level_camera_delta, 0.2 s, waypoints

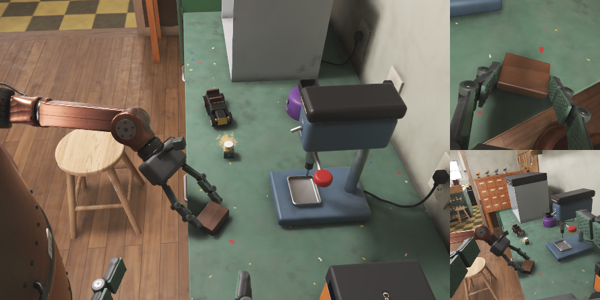R -49 438 232, 18 7 98, 98 -11 -18, 138. L -45 819 595, 65 65 -41, -54 0 -84, 74. Camera 853, 0 72 70, 100 -1 0

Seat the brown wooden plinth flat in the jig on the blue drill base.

R500500500 L500478500500500500489
